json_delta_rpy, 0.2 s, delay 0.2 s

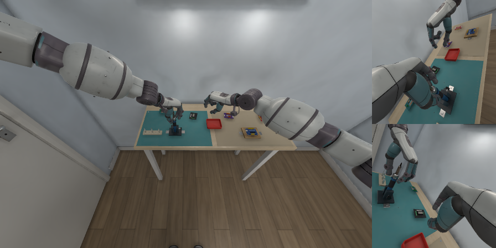R 775 -146 928, 27 27 -93, 65 66 38, 16, tips 21 32 153, 23 83 154, 9 54 93. L 701 68 916, -1 0 -100, -75 66 1, 33, tips 22 -31 153, 34 -85 155, 9 -84 155. Base. Head 0 49. Camera 192 0 1444, 66 0 -75, 0 -100 0

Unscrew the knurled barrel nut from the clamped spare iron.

{"right": {"grip": 0.14}, "left": {"position": {"x": -0.5, "y": 0.5, "z": -0.5}, "rotation": {"roll": 0.0, "pitch": 0.2, "yaw": -4.0}}}
